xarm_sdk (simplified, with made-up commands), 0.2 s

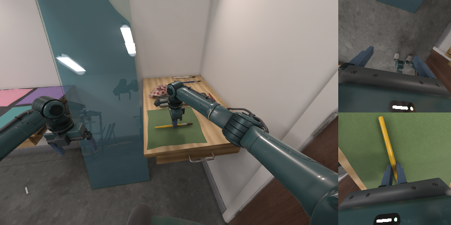R 608 -130 837, -1 0 -100, 100 -2 -1, 13. L 497 286 872, 0 0 -100, 0 -100 0, 110. Base. Head -10 38. Camera 114 -15 1314, 78 -14 -62, -17 -98 0
right.set_servo_cartesian([608.0, -130.1, 836.7, -179.5, -0.2, 89.0])
right.set_gripper_position(97)
left.set_servo_cartesian([497.4, 285.7, 871.7, -180.0, 0.0, 0.0])
left.set_gripper_position(850)
base.move(0.0, 0.0, 0.0)
head.move(-10.0, 38.0)

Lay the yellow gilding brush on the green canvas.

right.set_servo_cartesian([608.0, -130.1, 832.7, -179.5, -0.2, 89.0])
right.set_gripper_position(75)
base.move(-0.2, 0.0, 0.0)
